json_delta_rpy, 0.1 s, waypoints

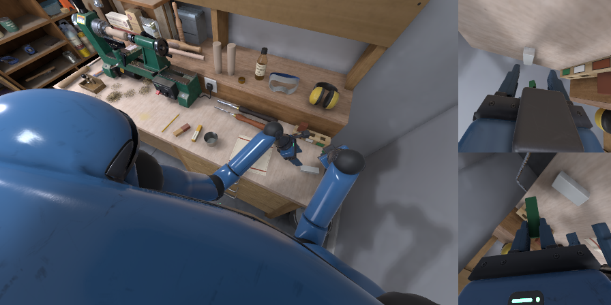R 554 -207 321, 62 -6 -78, -63 56 -54, 23. L 521 -111 265, 19 -68 -71, 96 27 0, 59. Base. Camera 88 29 902, 43 22 -88, 46 -89 0

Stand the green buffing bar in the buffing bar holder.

{"right": {"position": {"x": 25.1, "y": -4.6, "z": 4.2}, "rotation": {"roll": 9.2, "pitch": -1.1, "yaw": -9.0}, "grip": 0.00}, "left": {"position": {"x": 0.0, "y": -0.7, "z": -0.1}, "rotation": {"roll": -0.3, "pitch": 0.0, "yaw": 0.1}}, "base": {"forward": -0.6, "left": 0.6, "turn_left": 0.0}}
